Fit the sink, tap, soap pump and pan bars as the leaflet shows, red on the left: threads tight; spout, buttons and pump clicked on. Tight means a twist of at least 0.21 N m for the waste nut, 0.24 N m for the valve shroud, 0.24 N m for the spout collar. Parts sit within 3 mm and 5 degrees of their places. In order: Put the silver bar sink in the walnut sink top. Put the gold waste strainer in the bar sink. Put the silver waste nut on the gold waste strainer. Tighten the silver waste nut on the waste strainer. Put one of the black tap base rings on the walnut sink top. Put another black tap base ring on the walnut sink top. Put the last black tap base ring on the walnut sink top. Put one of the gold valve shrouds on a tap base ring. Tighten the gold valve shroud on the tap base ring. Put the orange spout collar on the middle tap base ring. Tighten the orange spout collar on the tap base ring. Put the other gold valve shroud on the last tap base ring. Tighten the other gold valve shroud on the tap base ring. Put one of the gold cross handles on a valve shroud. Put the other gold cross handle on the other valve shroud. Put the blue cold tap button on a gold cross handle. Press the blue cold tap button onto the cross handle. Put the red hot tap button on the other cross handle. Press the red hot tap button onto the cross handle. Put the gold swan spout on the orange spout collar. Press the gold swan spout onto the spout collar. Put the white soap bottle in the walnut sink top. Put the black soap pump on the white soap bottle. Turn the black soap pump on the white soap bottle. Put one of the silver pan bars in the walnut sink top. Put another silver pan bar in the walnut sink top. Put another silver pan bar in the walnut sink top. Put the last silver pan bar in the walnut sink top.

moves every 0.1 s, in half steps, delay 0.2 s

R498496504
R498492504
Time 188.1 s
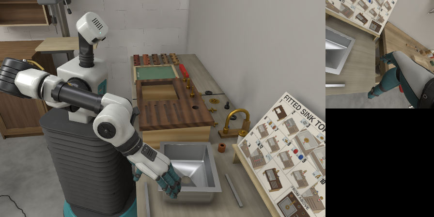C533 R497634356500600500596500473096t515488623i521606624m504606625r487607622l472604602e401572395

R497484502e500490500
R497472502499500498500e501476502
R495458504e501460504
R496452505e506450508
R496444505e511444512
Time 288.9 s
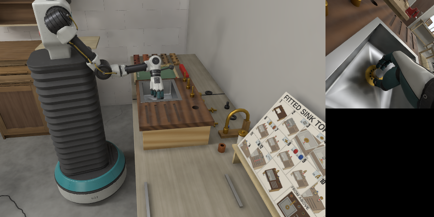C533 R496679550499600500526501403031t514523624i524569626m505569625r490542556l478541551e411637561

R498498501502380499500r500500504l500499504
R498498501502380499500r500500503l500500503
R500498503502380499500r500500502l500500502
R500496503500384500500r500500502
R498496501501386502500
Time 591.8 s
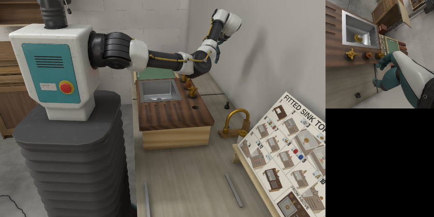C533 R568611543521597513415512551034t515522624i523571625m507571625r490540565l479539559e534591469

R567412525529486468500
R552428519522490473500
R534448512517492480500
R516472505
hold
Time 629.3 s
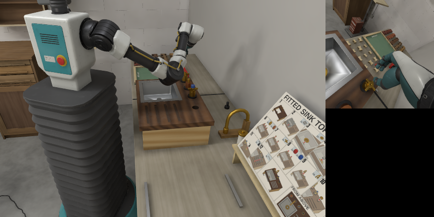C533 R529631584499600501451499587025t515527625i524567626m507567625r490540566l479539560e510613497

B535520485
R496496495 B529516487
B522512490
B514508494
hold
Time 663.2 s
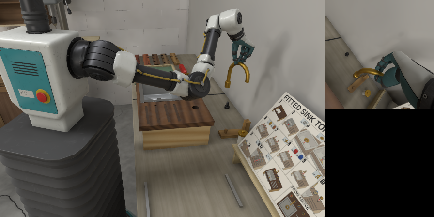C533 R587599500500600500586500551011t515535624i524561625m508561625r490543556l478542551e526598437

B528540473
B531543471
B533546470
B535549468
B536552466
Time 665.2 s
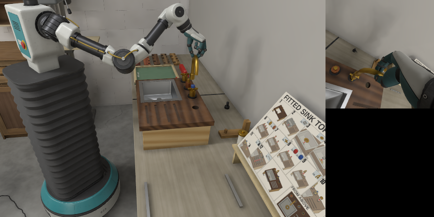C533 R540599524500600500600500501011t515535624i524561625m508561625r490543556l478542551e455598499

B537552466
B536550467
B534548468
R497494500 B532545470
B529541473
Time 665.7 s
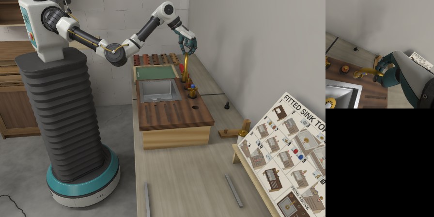C533 R531599533500600499599500488011t515535624i524561625m508561625r490543556l478542551e443598520

B527538475
B524534477
B521531479
B519527482
B516524485
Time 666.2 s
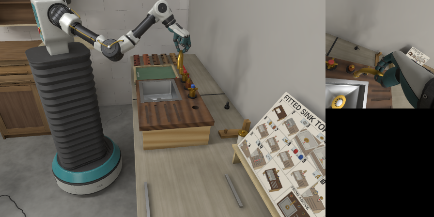C533 R525599541500600499598500478011t515535624i524561625m508561625r490543556l478542551e436598537

B513519488
B510515490
Rt503527488m498483491 B508511493
B504507496
hold
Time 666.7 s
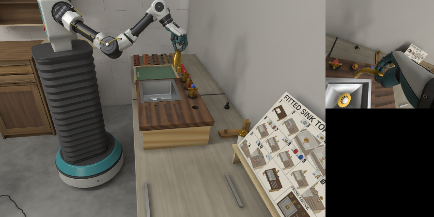C533 R521599546500600499596500473011t515535624i524561625m508561625r490543556l478542551e433598546

hold
hold
hold
hold
R502496509500514500500
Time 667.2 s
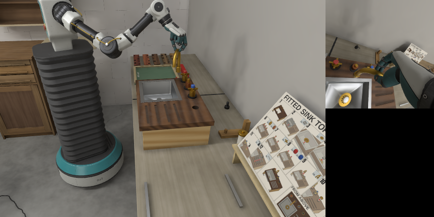C533 R521599546500600499596500472011t515535624i524560625m508561625r490543556l478542551e432598547

R504498509500532500500
R511504514500552500500
R516504518499564498500
R517506522499572498500
R517506522497576500500
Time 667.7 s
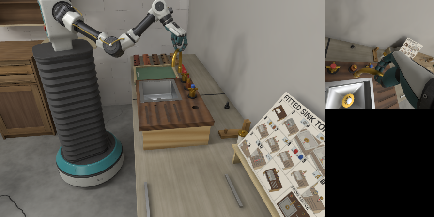C533 R522600547500600500589500455011t515534624i524560625m508561625r490543556l478542551e436600556

R516504521497572500500
R513502518499564498500
R508502514499554498500
R506502511499544498500
R506502511500538500500
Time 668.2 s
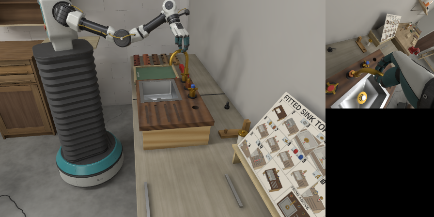C533 R527602552500600499548499412011t515534624i524560625m508561625r490543556l478542551e445593579

R506502511500532500500
R502516509500522497500
R498528504499512496500
R496524501
hold
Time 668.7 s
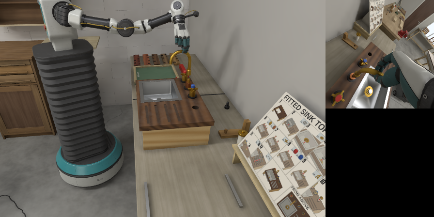C533 R530605555500600499519499402011t515534624i524560625m508561625r490543556l478542551e448582587

hold
Rt504527489m497483491
hold
R496498501500502500500
R494502499502502499500
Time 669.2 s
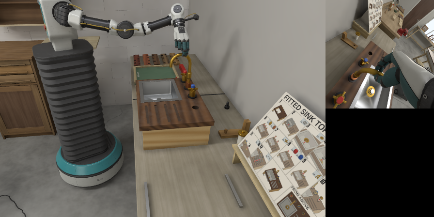C533 R530608555502600499517499401011t515534624i524560625m508561625r490543556l478542551e447584587

R494504499502502499500t502528488m499486492
R493506498
R494506499
R494494502
hold
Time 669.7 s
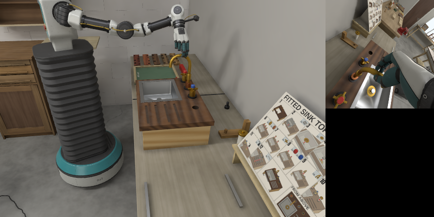C533 R530610554502600500516499401011t517534624i523560625m506559624r490543556l478542551e447585587

R498494501
hold
Rt501529488m499486493
hold
hold
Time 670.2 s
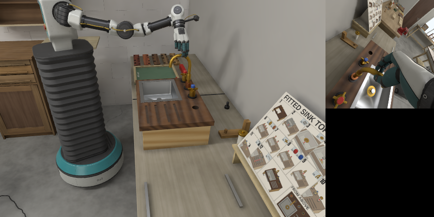C533 R530610554502600500516499401011t517534624i523560625m506559624r490543556l478542551e447585587

R494492499502498499500
R494488499506494498500
R493486498509490496500
R492490496509488496500
R492492496506490495500
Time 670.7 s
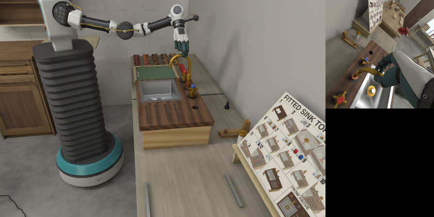C533 R530609554502600501518501402011t516534624i523560625m507559624r490543556l478542551e447586586

R494494499
Rt500529488i498487495
hold
hold
R496496501
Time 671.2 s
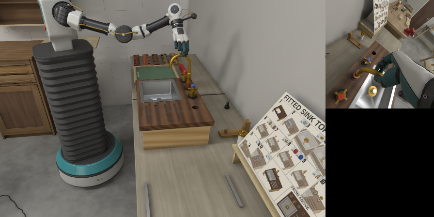C533 R529609554505600506524505403011t516534624i523560625m507559624r490543556l478542551e446589583

R496500501498502501500
R496504501500502503500
R497506502
R497508502
R496508501
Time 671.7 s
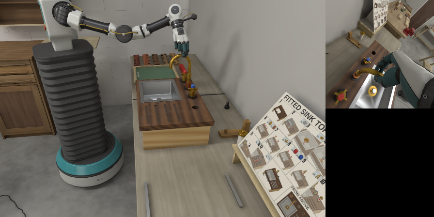C533 R530610554504600506523505403011t515533624i523559625m507560624r490543556l478542551e446589583

R496508501
R496506501
R496508501
R496508501
R496508501
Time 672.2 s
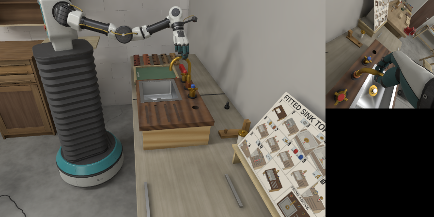C533 R530613554503600506523505403011t515533624i523559625m507560624r490543556l478542551e446590583

R496506501
R496506501
hold
R496494501
hold
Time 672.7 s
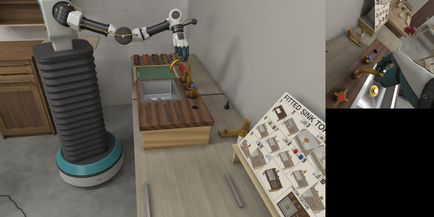C533 R530616554504600506523505403011t515533624i523559625m507560624r490543556l478542551e445592583

hold
hold
hold
hold
R494494502t501524491i499491497m499489495
Rt500509497i499496499m499496498
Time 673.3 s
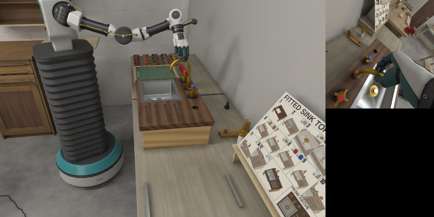C533 R530616554503600506523505403011t515533624i523559625m507560624r490543556l478542551e445592583

R496486501t500499500i500501500m500501500
R497478502t500497500i500503500m500503500
R493464508500494497500t500495500i500505500m501504500
R492458519502486499500t500486500i500514501m500513501r500500503l500499501
R489464538502466499500i500511501r500499504l501498505
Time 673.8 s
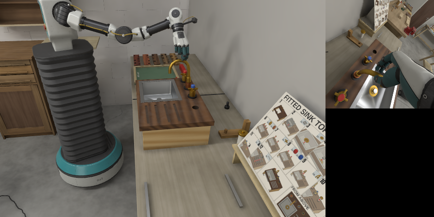C533 R530613554504600506523505403015t515531624i524561625m507562624r490543556l478542551e446591583

R486478558503448498500t500492500r500498507l500498504
R484490572505436496500t500498500i500502500r500499504l501498504
R484492578506430498500r499500503l500499504
R483494580506428498500i500501500r500500502l500500504
R483494580506428498500r500500502
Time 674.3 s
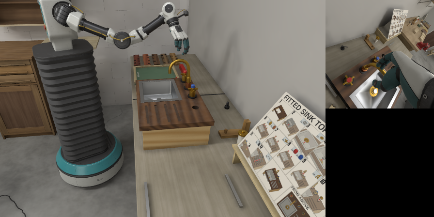C533 R527608566503599510557506418040t514519625i524573626m507574625r490541563l479539556e443598582

R485494579508430497500
R485494579508430497500r500499501
R485496579508430497500r500499501
R485494579506430495500
R485494579508428497500
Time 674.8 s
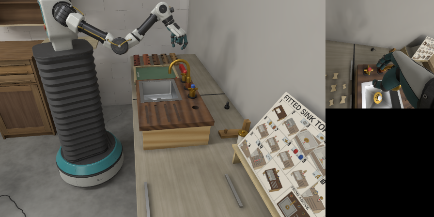C533 R524607586497599514594508466040t515519625i524574626m507574625r490541565l478539559e439606579

R484492582506428498500
R484492582506430498500
R486494584508430497500
R485494579508430497500
R485494579508430497500
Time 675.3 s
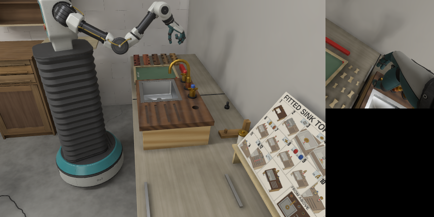C533 R520607606490598515596506526040t515519625i524574626m507574625r490540566l478539559e439606581

R485494576505432496500
R486494571505438496500
R488494557505452496500
R490494540503466498500
R493494520502482499500
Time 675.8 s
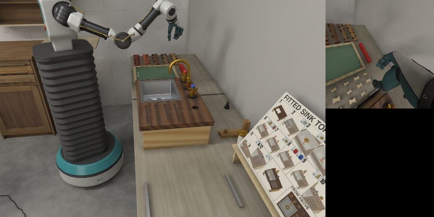C533 R517606624484598512567501574040t515519625i524574626m507574625r490540566l478539559e442601589

hold
hold
hold
hold
hold
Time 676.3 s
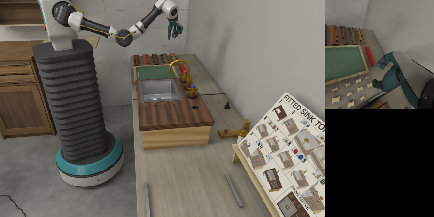C533 R516606628484598512558500581040t515519625i524574626m507574625r490540566l478539559e443597592

R498498501
hold
R498498501
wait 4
B499498501
B497495503
R496496498 B496493504
